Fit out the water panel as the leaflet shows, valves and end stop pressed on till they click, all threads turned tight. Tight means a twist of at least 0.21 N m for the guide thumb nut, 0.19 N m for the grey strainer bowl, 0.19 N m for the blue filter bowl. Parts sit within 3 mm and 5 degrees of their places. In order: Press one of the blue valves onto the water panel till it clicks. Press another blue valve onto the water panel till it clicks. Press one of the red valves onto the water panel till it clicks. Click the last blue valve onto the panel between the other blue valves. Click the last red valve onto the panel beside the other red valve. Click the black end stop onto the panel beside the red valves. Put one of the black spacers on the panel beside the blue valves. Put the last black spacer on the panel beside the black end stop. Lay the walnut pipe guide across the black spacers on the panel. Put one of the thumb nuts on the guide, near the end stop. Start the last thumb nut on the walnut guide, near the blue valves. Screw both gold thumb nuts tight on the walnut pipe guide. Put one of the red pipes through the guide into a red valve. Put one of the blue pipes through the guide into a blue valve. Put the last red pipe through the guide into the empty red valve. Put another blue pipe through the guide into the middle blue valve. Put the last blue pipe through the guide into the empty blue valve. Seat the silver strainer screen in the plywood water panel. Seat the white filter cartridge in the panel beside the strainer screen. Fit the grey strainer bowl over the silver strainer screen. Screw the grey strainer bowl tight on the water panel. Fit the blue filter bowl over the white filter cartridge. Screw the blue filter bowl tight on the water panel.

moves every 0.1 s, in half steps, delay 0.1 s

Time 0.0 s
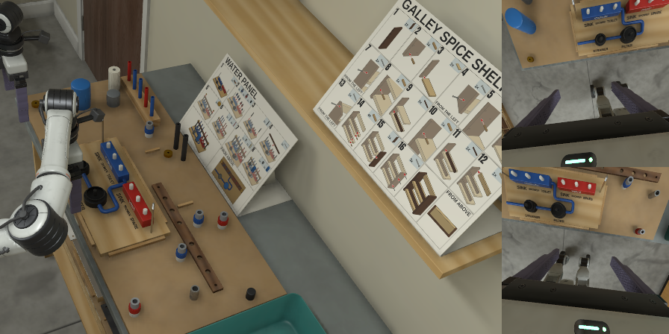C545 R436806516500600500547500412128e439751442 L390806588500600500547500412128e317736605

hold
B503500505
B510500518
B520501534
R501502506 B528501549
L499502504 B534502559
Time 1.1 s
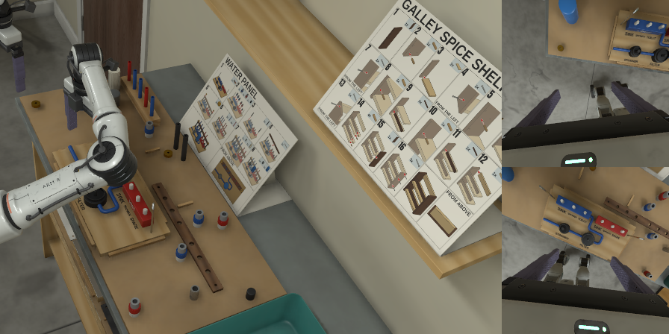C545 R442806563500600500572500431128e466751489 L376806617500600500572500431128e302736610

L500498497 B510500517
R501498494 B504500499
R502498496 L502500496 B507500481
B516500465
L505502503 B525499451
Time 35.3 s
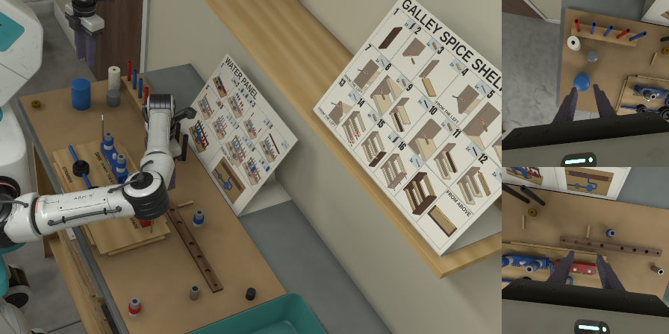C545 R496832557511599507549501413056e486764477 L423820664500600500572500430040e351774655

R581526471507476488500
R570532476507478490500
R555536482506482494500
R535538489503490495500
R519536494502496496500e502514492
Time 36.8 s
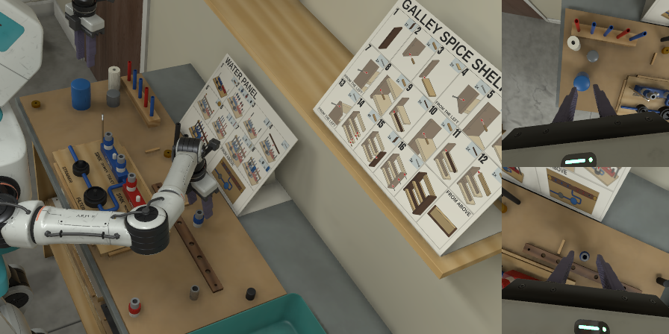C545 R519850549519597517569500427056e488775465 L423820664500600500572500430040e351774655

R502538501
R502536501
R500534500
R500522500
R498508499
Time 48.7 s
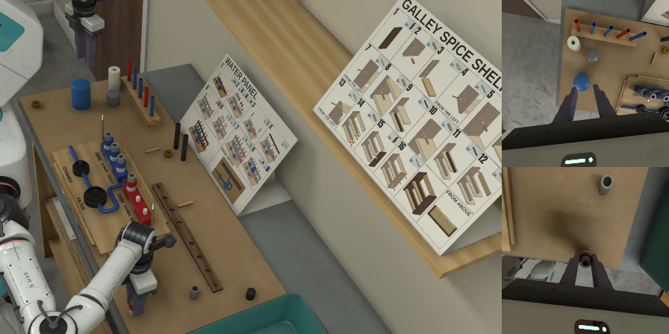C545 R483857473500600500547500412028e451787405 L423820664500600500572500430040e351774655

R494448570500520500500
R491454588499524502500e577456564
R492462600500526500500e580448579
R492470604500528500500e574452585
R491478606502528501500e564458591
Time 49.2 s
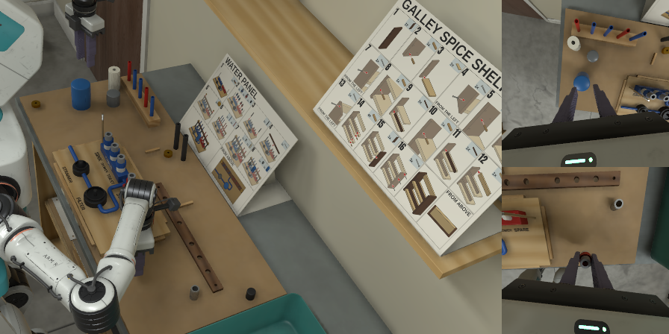C545 R481844498500600499525499403028e472775425 L423820664500600500572500430040e351774655

R491482606502528501500e554458597
R491482606503530499500
R490486608503530499500
R490490608503528499500
R492492607503528499500e518478605
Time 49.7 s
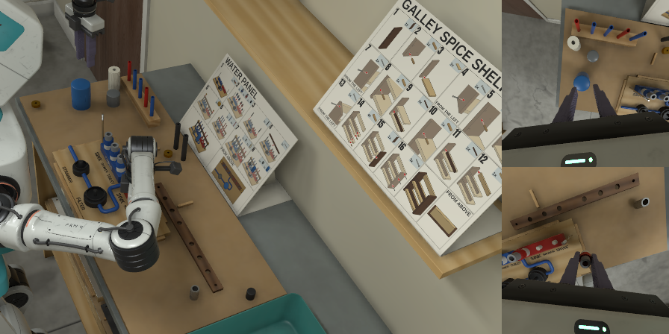C545 R478840525500600499500499400028e483766448 L423820664500600500572500430040e351774655

R493494605503528499500e510482600
R492498596503526499500e504490590
R494502583503524499500e500496577
R497506564503518499500e497500560
R498512546502512501500
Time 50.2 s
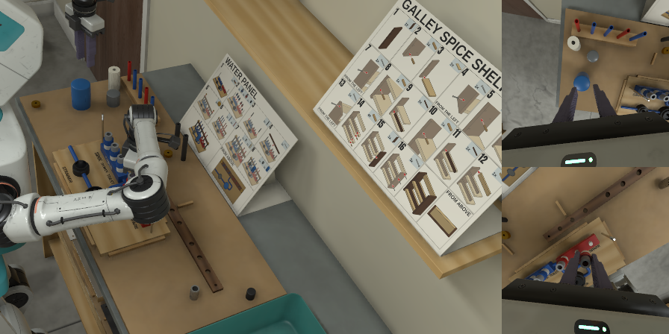C545 R476839551500600499476499403028e486763476 L423820664500600500572500430040e351774655

R498516524
R501516507501502498500
R500512500
R501508498
R501504498
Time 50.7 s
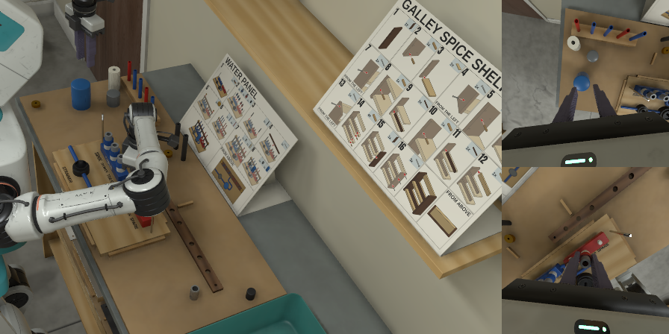C545 R476843556500600500472500404028e485764483 L423820664500600500572500430040e351774655

hold
R500500500
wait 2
R500506500
R500510500
R500512500
R500512500
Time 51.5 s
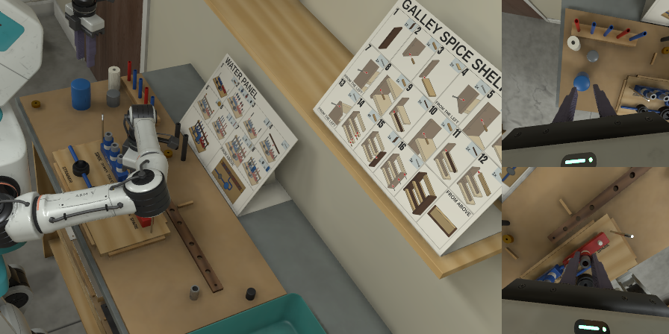C545 R476844556500600500472500404028e486765483 L423820664500600500572500430040e351774655

R499512502
R499510502
R500508500
hold
hold
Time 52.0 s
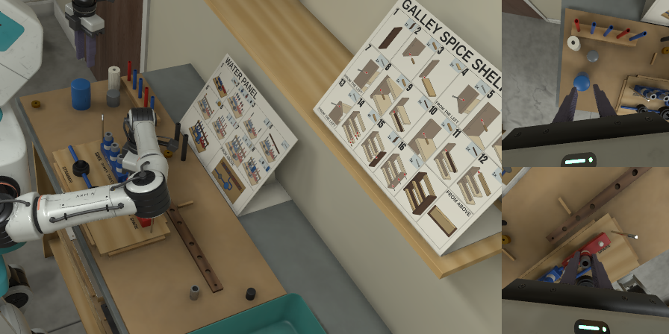C545 R476847556501600500472500404028e486766483 L423820664500600500572500430040e351774655

R500512500
R500522500
R500530500
R500532500
R500530500
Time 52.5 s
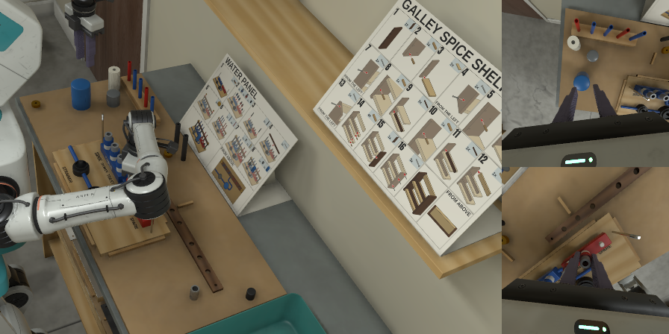C545 R476849556501600500472500404028e486767483 L422820663500600500572500430040e351774655

hold
R500510500
R500500500
R500496500
hold
hold
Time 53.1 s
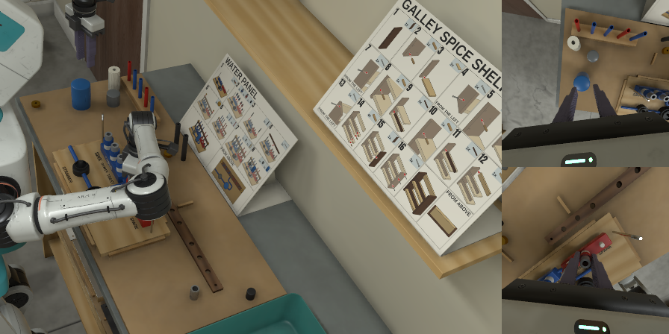C545 R476850556500600500472500404028e486768483 L423821664500600500572500430040e351774655

hold
R500496500500500500512
hold
hold
hold
R498496499
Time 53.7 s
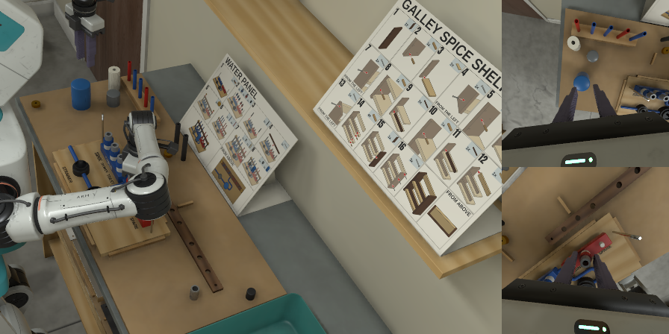C545 R476849556500600500472500404040e486768483 L423820664500600500572500430040e351774655

R500476500
R501450498500500500510
R505426496e491462488
R513414489e489458483
R536420472e494470465
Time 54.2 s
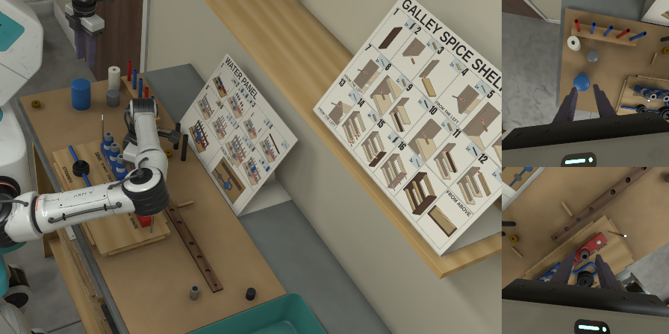C545 R477833555501600500472500404050e484760480 L423820664500600500572500430040e351774655

R558436452e498484449
R573458439e500496441
R581478434e500504441
R584492432
R584500432
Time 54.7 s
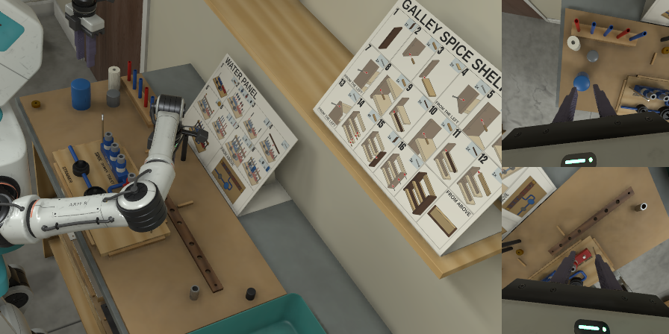C545 R497823539500600501472501404050e484760464 L423820664500600500572500430040e351774655

R584510432
R584516432
R582520433
R583522434e498514474
R583528434500500500500
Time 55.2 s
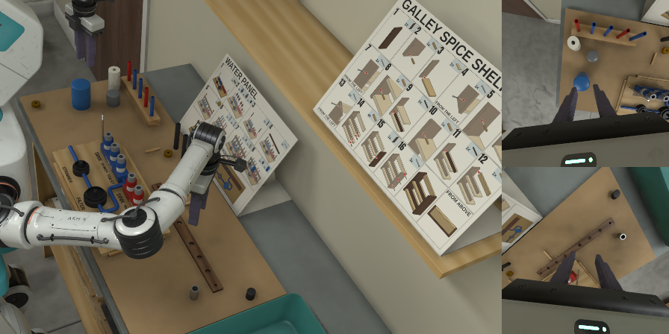C545 R520827519500600500472500404050e484765454 L423820664500600500572500430040e351774655

R581530434
R580536436
R579538438
R578544440
R574548442
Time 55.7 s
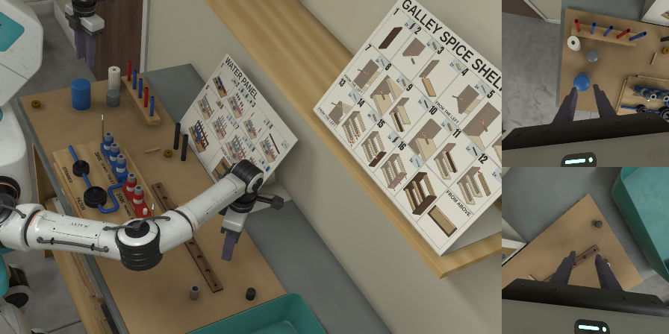C545 R541836503499600501472500404050e485771452 L423820664500600500572500430040e351774655

R563550450
R553550460
R537546474
R521542486
R509532496
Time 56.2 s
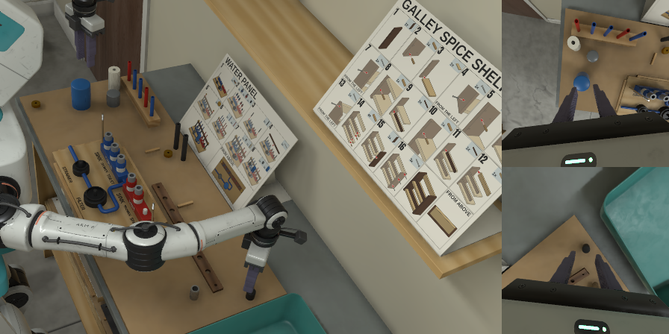C545 R555850491499600500472500404050e488779458 L423820664500600500572500430040e351774655

R503522499
R501512503
R499508502
hold
hold
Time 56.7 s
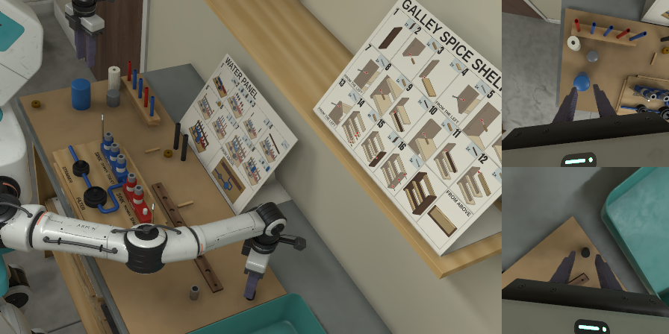C545 R555854491500600500472500404050e488781458 L423820664500600500572500430040e351774655

hold
R503516499
R504534500
R504538502
R502532501
R500518500
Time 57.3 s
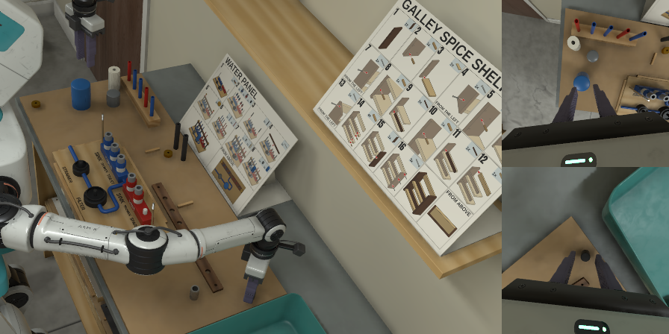C545 R556860491500600500472500404050e488784460 L423820664500600500572500430040e351774655

hold
R500502500
R500500500500500500460
R500500500500500500460
R500500500500500500460
hold
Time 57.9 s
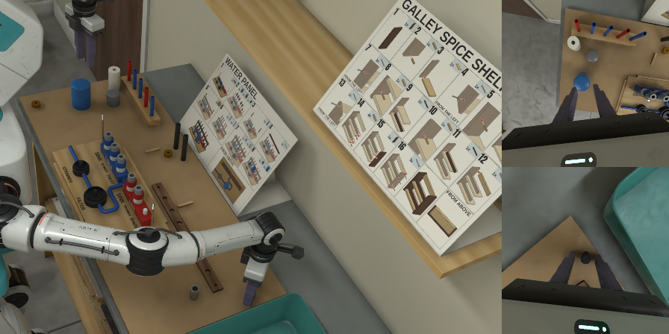C545 R556863491500600500472500404050e488785460 L423820664500600500572500430040e351774655

R500500500500500500460
R500500500500500500476
R500496500
R499476502
R495450504
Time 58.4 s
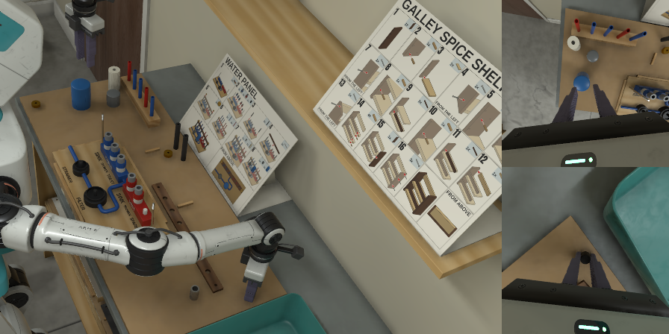C545 R556862491500600500472500404022e488785460 L423820664500600500572500430040e351774655

R483430511e495458484
R472418519
R460412528
R449414536
R442420539
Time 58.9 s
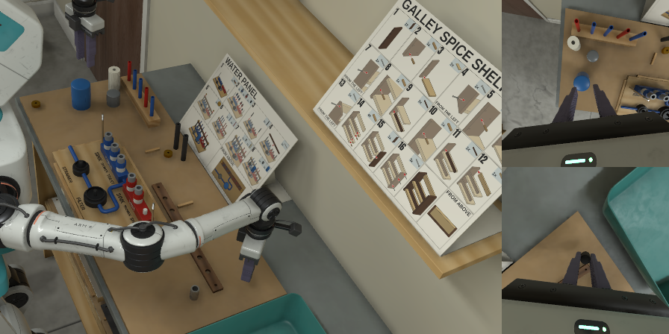C545 R550843496501600500472500404022e486775455 L423820664500600500572500430040e351774655

R438426544
R434430546
R431434549
R429440553e492466507
R425444555e492464511
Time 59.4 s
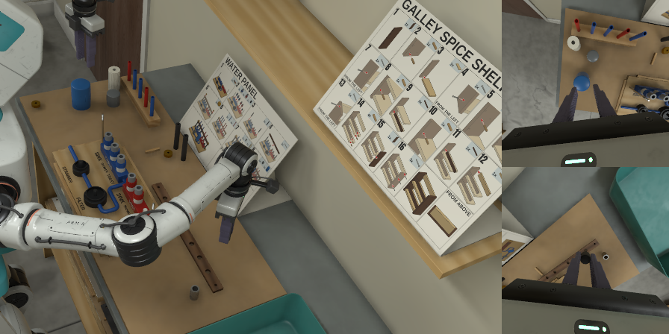C545 R532822508501600500472500404022e484765451 L423820664500600500572500430040e351774655

R421452558
R420458559
R419468558
R415478561
R414494563
